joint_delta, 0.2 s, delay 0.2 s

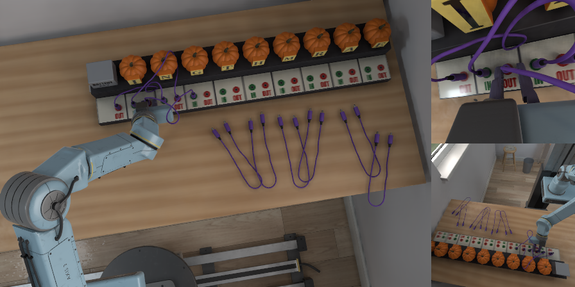R joints -1 52 -34 107 109 47 -136, 655 -196 46, 70 0 -72, -1 -100 -1, 22. Torso joints 530. Base. Camera 330 -346 1200, 15 -3 -99, -17 -99 0

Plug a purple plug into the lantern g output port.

R495472493528490501496500 B500500500
